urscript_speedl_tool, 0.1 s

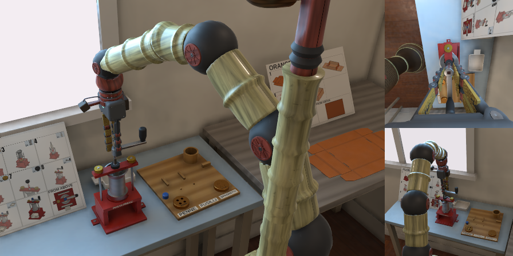R -207 842 1157, 1 100 0, -49 1 87, 24. Camera 1118, 2 55 83, 100 -3 0

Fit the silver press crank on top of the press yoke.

speedl(in_tool([0.012, -0.006, 0.017, 0.00, 0.00, 0.00]), a=5)
rq_move(255)
